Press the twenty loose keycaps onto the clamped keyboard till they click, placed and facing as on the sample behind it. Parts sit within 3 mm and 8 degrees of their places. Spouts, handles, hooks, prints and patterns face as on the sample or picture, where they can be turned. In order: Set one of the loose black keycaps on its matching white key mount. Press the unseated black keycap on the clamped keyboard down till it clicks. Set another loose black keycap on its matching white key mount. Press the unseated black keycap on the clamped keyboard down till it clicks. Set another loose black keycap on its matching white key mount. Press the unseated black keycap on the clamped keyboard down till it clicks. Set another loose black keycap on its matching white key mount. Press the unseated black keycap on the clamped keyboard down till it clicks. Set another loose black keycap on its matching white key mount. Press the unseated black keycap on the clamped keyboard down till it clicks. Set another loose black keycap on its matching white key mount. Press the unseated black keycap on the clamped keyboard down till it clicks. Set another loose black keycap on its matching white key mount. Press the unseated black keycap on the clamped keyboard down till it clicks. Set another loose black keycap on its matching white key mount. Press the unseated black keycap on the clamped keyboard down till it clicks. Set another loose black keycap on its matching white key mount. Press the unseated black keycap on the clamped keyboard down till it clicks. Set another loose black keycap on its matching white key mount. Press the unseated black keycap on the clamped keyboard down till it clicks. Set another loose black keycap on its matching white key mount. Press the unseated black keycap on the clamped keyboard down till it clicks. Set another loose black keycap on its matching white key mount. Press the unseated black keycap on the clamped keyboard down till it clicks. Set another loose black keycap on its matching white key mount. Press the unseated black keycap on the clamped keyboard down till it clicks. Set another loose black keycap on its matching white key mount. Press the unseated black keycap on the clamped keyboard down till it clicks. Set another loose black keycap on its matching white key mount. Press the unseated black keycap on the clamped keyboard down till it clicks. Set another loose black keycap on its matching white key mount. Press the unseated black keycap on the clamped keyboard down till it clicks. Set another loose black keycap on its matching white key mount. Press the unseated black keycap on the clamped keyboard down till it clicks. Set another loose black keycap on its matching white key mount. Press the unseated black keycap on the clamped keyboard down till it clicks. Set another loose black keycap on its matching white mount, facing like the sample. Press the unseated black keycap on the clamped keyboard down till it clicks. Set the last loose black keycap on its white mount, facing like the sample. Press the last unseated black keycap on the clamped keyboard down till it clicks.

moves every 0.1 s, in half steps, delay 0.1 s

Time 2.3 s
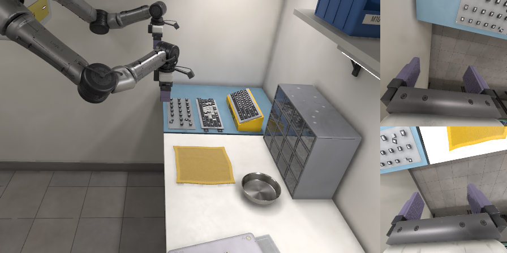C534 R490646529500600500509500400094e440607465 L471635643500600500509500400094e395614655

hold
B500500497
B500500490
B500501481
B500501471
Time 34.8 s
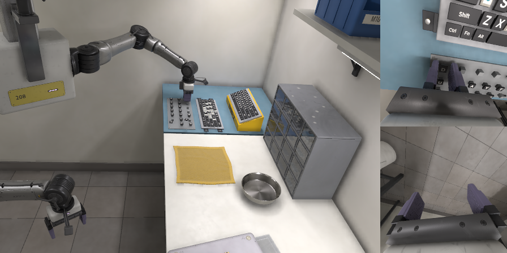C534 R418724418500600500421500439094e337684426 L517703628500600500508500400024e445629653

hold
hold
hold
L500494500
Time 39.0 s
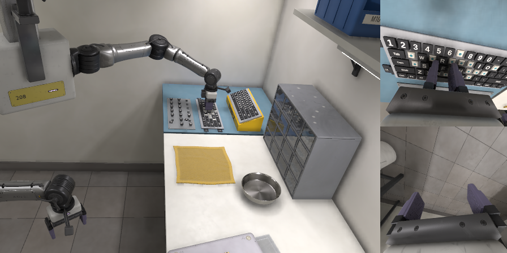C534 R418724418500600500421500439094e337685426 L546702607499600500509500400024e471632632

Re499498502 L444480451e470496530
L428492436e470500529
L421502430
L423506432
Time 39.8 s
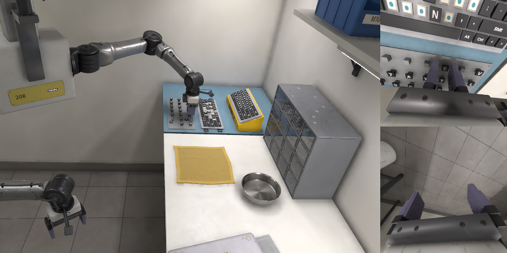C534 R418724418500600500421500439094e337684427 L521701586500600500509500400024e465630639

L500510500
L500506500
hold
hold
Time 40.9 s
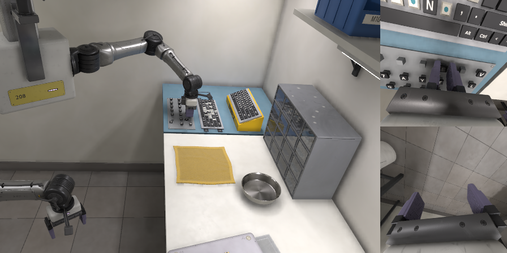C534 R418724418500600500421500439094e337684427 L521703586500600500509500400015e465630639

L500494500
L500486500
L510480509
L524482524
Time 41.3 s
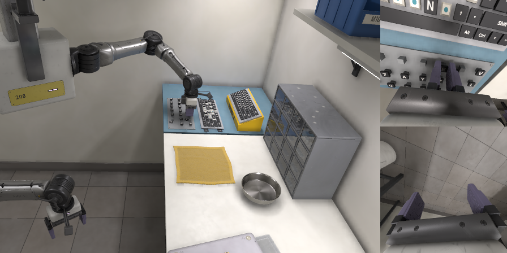C534 R418724418500600500421500439094e337684427 L521701586500600500509500400015e464630639

L542486540e502504501
L558490556e507506496
L567496562e512504489
L570498565e519504481
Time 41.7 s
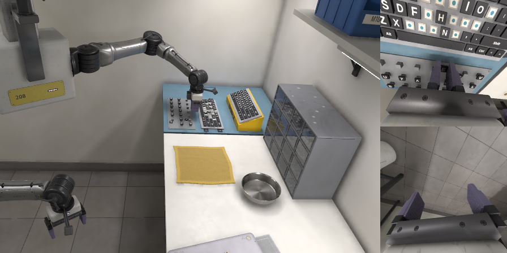C534 R418724418500600500421500439094e337684427 L533699597499600500509500400015e466631638

L570500565e520504477
L570504565e528506471
L561510559
L545516543
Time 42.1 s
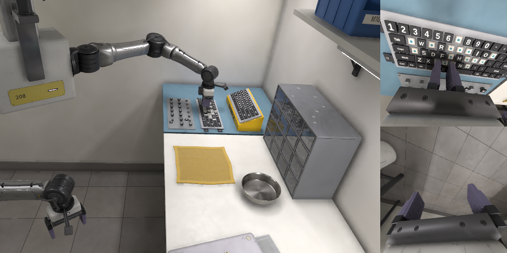C534 R418724418500600500421500439094e337685427 L546699610499600500509500400015e472632632

L526518525
L510520509
L501516503
L500510500
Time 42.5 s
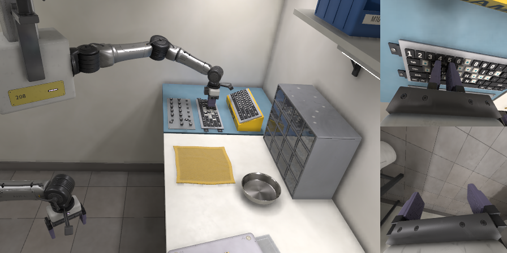C534 R418724418500600500421500439094e337684427 L551703614500600500509500400015e474633629

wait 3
L500502500500500500510
L500502500500500500509
hold
hold
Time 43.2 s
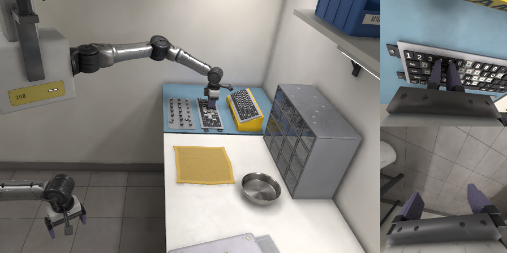C534 R418724418500600500421500439094e337684427 L551703614500600500509500400015e474633629

hold
hold
L499498498498500499500
L500490492492500500500
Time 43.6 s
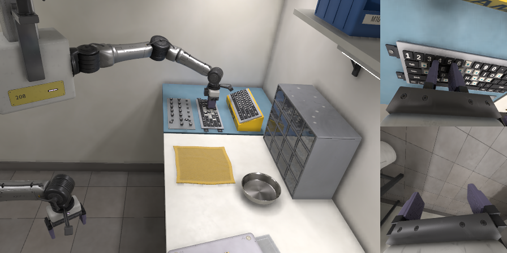C534 R418724418500600500421500439094e337684427 L551703614500600499509499400024e474633629

L501488484490500499500
L503496478
L503506478
L502512488
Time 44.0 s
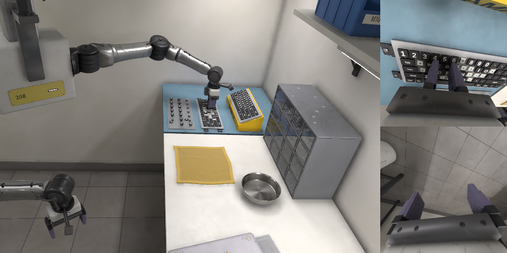C534 R418724418500600500421500439094e337684427 L551702610501600495509495400024e475633629

L499518498
L499528502
L499534502
hold
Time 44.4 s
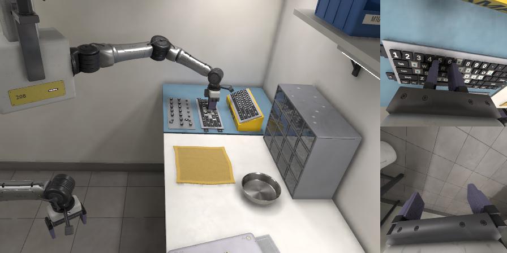C534 R418724419500600500421500439094e337684427 L551703610500600496509496401023e475632628

hold
hold
hold
L499514502502500501500
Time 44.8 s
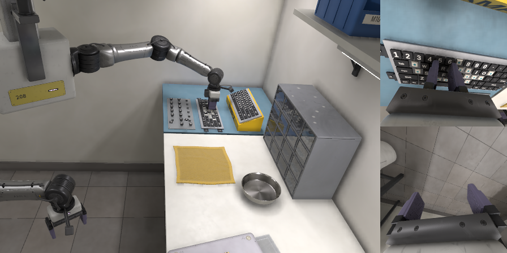C534 R418724419500600500421500439094e337685427 L551703610500600496509496400023e475633628

L495494503508500500500
L477482501
L453474498
L428482495e446492559
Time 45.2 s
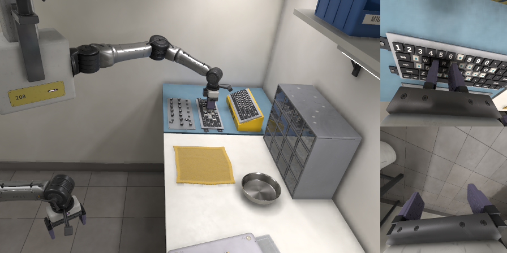C534 R418724418500600500421500439094e337685426 L546700609500600501509501400024e471632633

L408492493e436494564
L399498490e435494562
L399500488
L401502488
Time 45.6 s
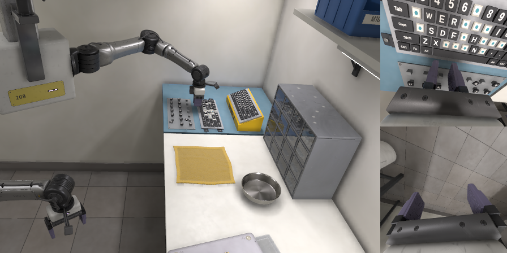C534 R418724418500600500421500439094e337684427 L526699607501600500509500400024e457630646

L404504491
L425510494
L447516494e472500516
L474516496e484506510
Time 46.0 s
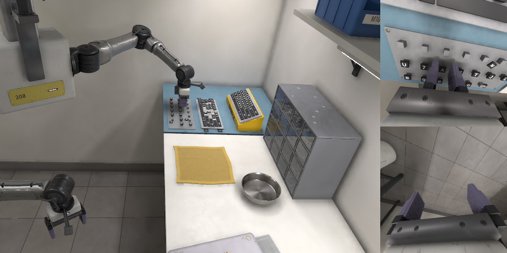C534 R418724418500600500421500439094e337684427 L508702606501600500509500400024e447628652

L492514498
L500510500
L501506502
L499502502
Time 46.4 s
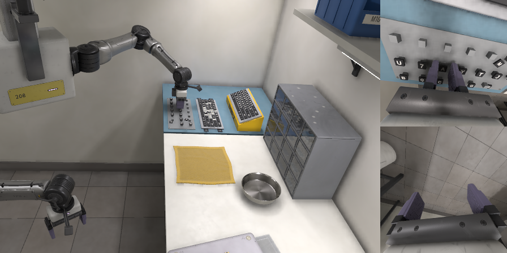C534 R418724418500600500421500439094e337684427 L508703606500600500509500400024e447628652

hold
hold
hold
L500500500500500500476
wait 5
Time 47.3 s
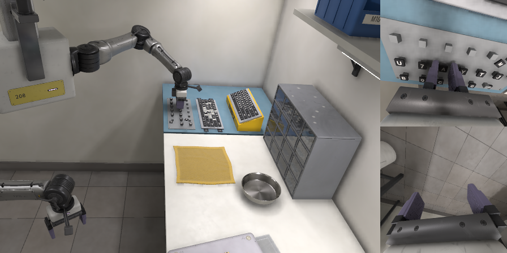C534 R418724418500600500421500439094e337684427 L508703606500600500509500400019e447628652

hold
hold
L500496500
L500486500
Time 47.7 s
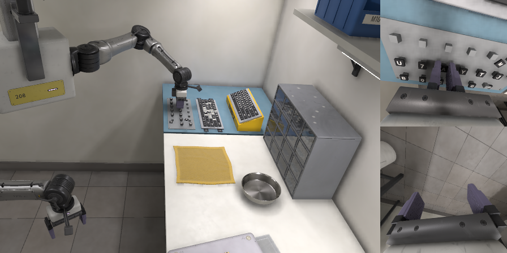C534 R418724418500600500421500439094e337684427 L508703606500600500509500400015e447628652

L511480505
L529480513
L554486523
L574492531
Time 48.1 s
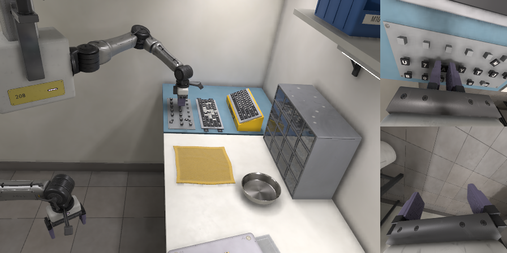C534 R418724418500600500421500439094e337684427 L514699609500600500509500400015e449628651

L584496534e541514475
L587498537
L586500539
L585502537
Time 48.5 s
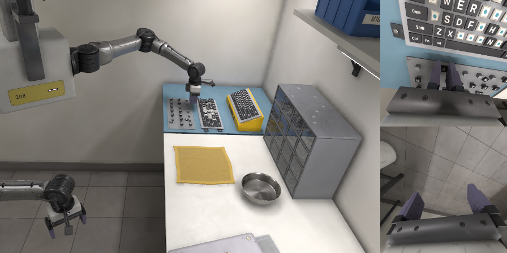C534 R418724418500600500421500439094e337684427 L533699617500600500509500400015e459630644

L574508531
L557516526
L535520517
L513520506
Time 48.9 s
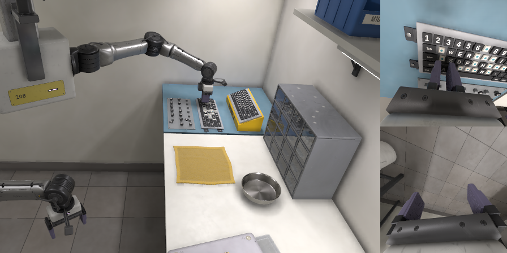C534 R418724418500600500421500439094e337684427 L545701622500600500509500400015e468632636

L501516502
L500510500
L500504500
hold
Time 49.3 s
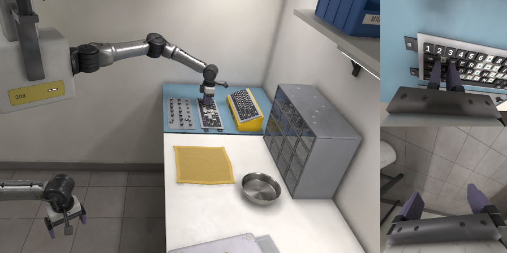C534 R418724418500600500421500439094e337684427 L545703622500600500509500400015e469632635

hold
L500502500500500500510
L500502500500500500509
hold
hold
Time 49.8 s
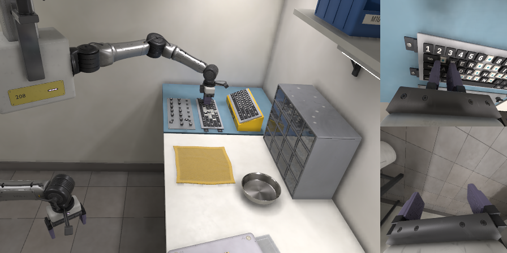C534 R418724418500600500421500439094e337684427 L546703622500600500509500400024e469632635

L499502502
hold
L499498498498502499500
L500490492492502500500
L501488484490500499500
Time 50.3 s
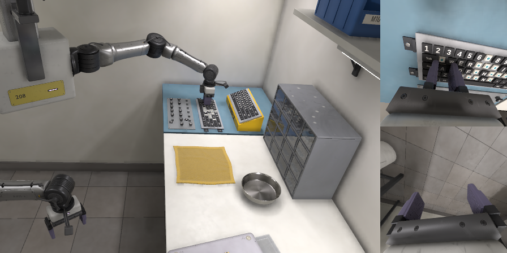C534 R418724418500600500421500439094e337684427 L546703621500600497508497400024e469632635

L503496478
L503506478
L502512488
L501518498
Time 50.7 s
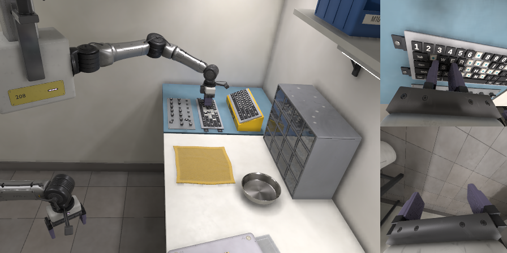C534 R418724418500600500421500439094e337684427 L546703617500600495509495401024e469632635

L499528502
L497534501
L497534501
hold
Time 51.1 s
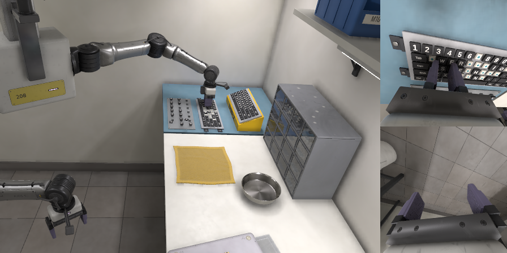C534 R418724419500600500421500439094e337684427 L546703617500600496509496401023e470632634

hold
L497534501
L498522501501502498500
L497502503504502499500
L482486503506502500500
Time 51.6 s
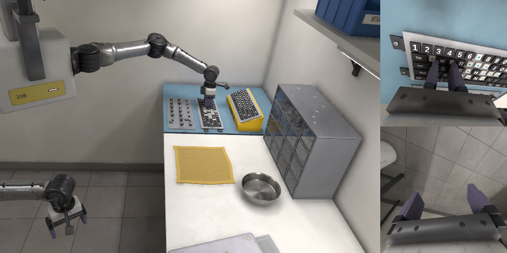C534 R418724418500600500421500439094e337684427 L546703617500600499509499400024e470632634

L453476502e457498539
L425478500
L403488497
L390498496
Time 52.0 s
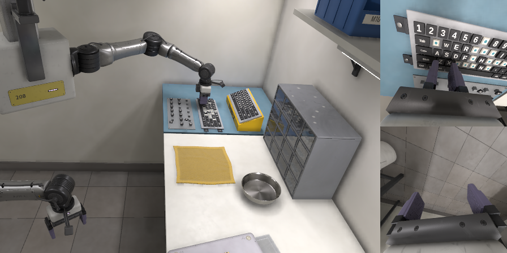C534 R418724419500600500421500439094e337684427 L534699617500600500509500400024e458630645

L387504494
L399508496e428494543
L421512497
L449516497
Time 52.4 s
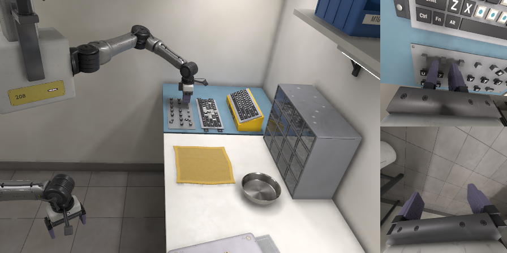C534 R418724418500600500421500439094e337684427 L512700616500600500508500400024e443628654

L477516499
L496512501
L502506501
hold
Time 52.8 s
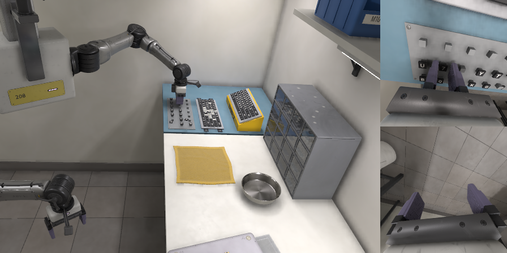C534 R418724418500600500421500439094e337684427 L507703616500600500508500400024e441628655

L500502500
hold
hold
hold
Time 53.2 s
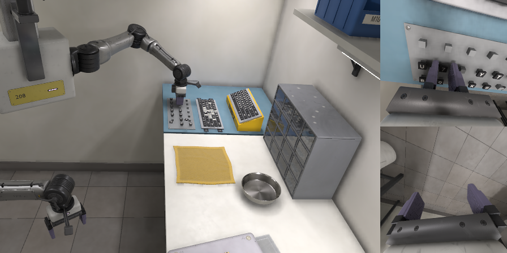C534 R418724418500600500421500439094e337684427 L507703616500600500509500400024e441628655

L500500500500500500476
hold
hold
hold
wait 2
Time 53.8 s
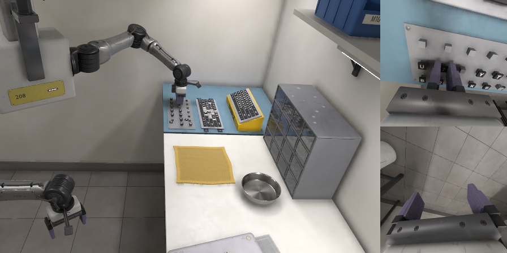C534 R418724418500600500421500439094e337684427 L507703616500600500508500400015e441628655

L500494500
L500486500
L516480496
L545482489
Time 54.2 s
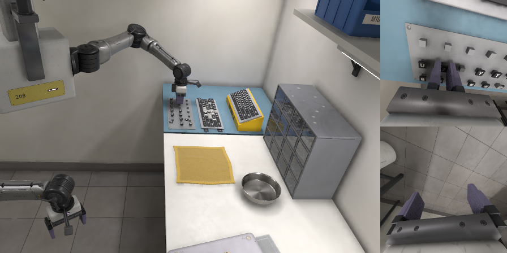C534 R418724418500600500421500439094e337684427 L508701616500600500509500400015e442628655

L575486479
L596490473
L606494470e581516448
L607498470e582518437
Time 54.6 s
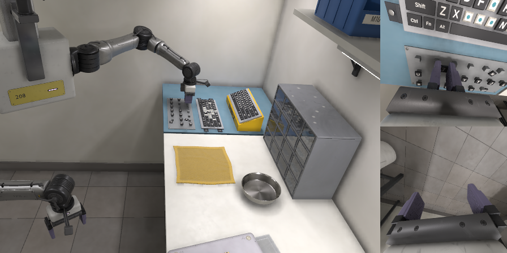C534 R418724418500600500421500439094e337684427 L527699611499600500509500400015e457630645

L607502470
L607504472
L598508474
L580516479
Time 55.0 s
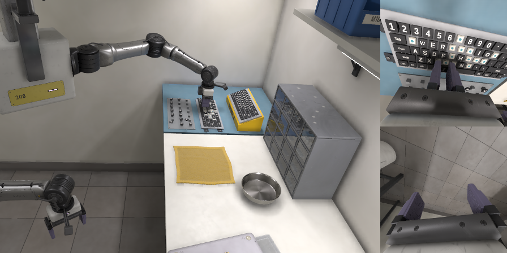C534 R418724418500600500421500439094e337684427 L548699605499600499509500400015e475632628

L550520488
L520520496
L504516501
L499510504
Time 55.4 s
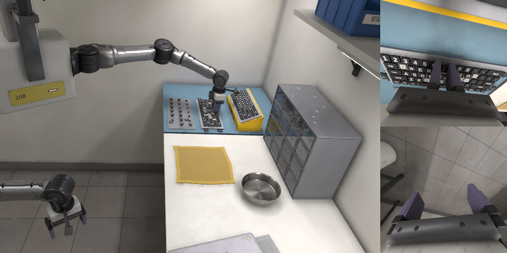C534 R418724418500600500421500439094e337684427 L557703603500600500508500400015e480634620

hold
hold
hold
hold
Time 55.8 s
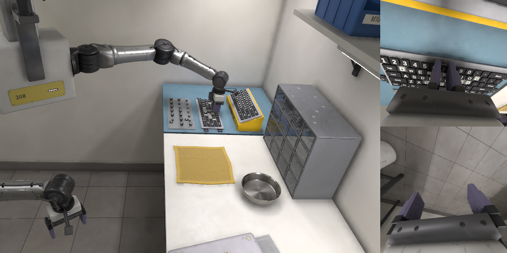C534 R418724418500600500421500439094e337684427 L557703603500600500509500400015e480634620

L500502500500500500510
L500502500500500500509
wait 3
L499502502
L499500502
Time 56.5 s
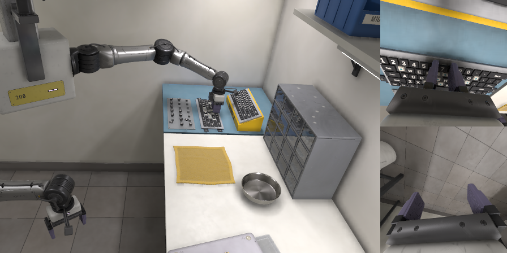C534 R418724418500600500421500439094e337684427 L557703603500600500508500400024e480634620

L499494496494500498500
L500488487490500499500
L502492480
L503500476
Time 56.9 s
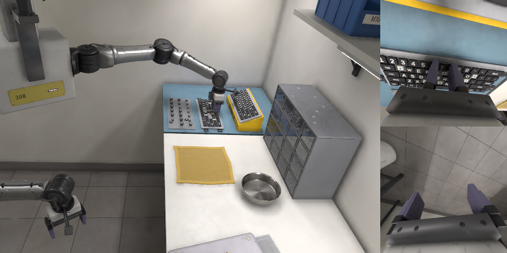C534 R418724419500600500421500439094e337684427 L557702600500600496509496400024e480634621

L501508482
L500516494
L500524500
L499532502
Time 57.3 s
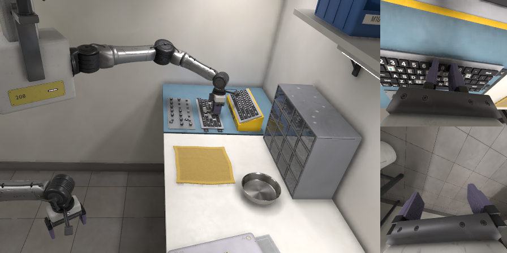C534 R418724418500600500421500439094e337684427 L557703598500600496509496400024e481634619

L497534501
hold
hold
hold
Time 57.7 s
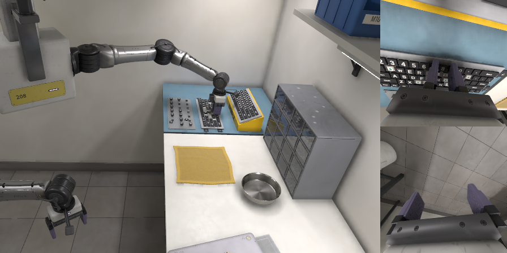C534 R418724419500600500421500439094e337684427 L557704598499600496510496401023e481634619

L499512502502502499500
L496492501507502498500
L479480485
L463476465
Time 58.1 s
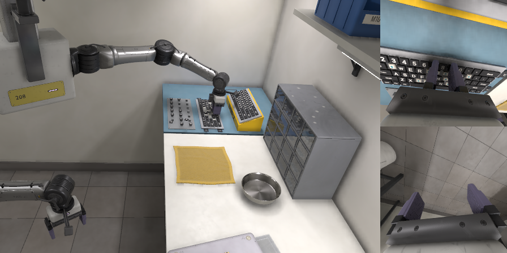C534 R418724418500600500421500439094e337685427 L555702597500600500509500400024e480634621

L444482445500500500500
L428492428
L422498421
L419500423
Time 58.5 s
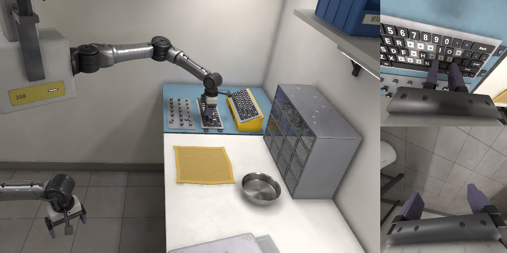C534 R418724418500600500421500439094e337684427 L541699583500600500509500400024e476632627

L421502423
L424506426
L439510439
L457516457
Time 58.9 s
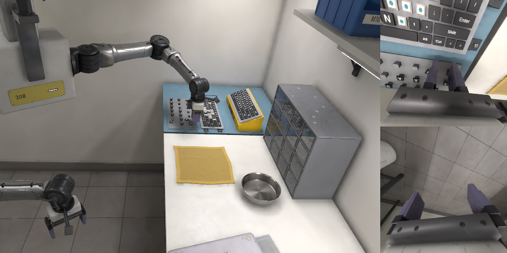C534 R418724418500600500421500439094e337684427 L525700567500600500509500400024e475632628

L479516479
L495514494
L502510501
L500506500
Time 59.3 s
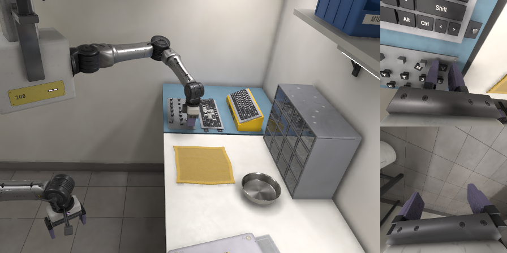C534 R418724418500600500421500439094e337684427 L523703565500600500509500400024e476632627

hold
hold
hold
L502500501500500500476
hold
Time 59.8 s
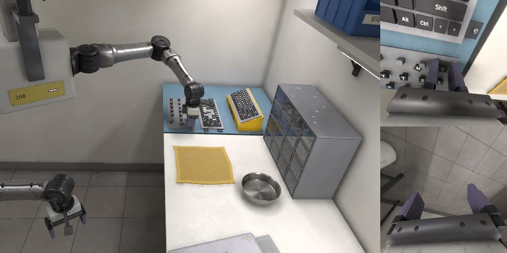C534 R418724418500600500421500439094e337684427 L523704565500600500509500400024e476632627

L500500500
hold
hold
hold
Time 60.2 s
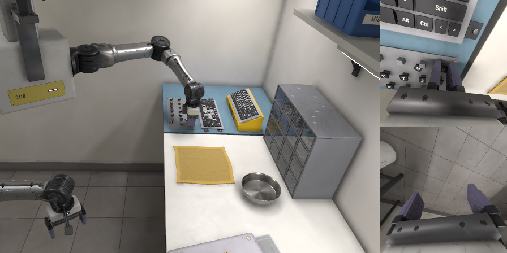C534 R418724418500600500421500439094e337684427 L523704565500600500509500400015e476632627

L500498500
L500490500
L501482504
L510480522
L522484544
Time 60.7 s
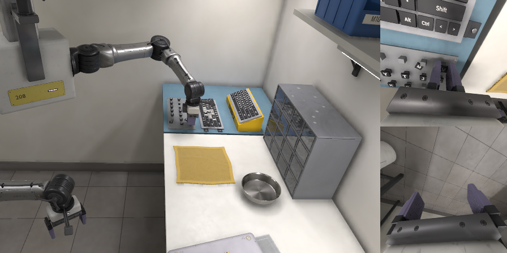C534 R418724418500600500421500439094e337684427 L523700567500600500509500400015e475631628

L533490569
L541494586
L543496593
L545498591
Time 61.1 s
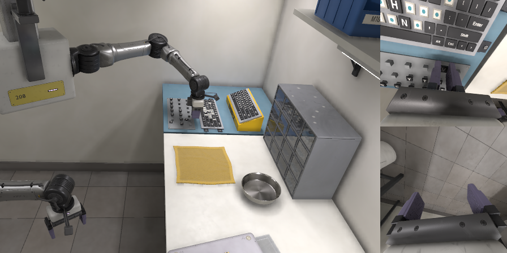C534 R418724418500600500421500439094e337684427 L530699581499600500509500400015e471630633

L545502591
L544506589
L535512571
L523518549
